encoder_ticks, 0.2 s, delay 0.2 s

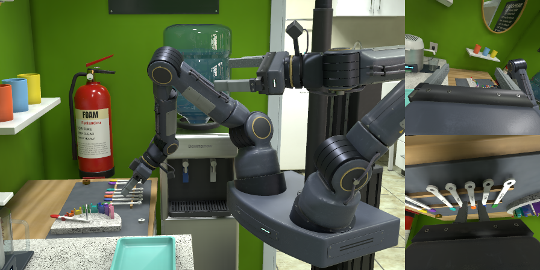R joints -3 50 -64 125 -46 -48 43, 397 -467 40, 60 -25 -76, 38 92 0, 22. L joints -13 -31 -13 124 60 43 107, 356 160 499, 69 -72 -7, -67 -68 29, 110. Torso joints 502. Base. Camera 834 985 600, -44 -87 -24, -89 45 0
2016,2619,1322,3476,1527,1501,2533,22,1897,1692,1896,3462,2731,2533,3268,110,502,0,0,2048

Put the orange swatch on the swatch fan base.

2028,2638,1331,3473,1543,1486,2526,22,1897,1692,1895,3463,2732,2533,3267,110,502,0,0,2048
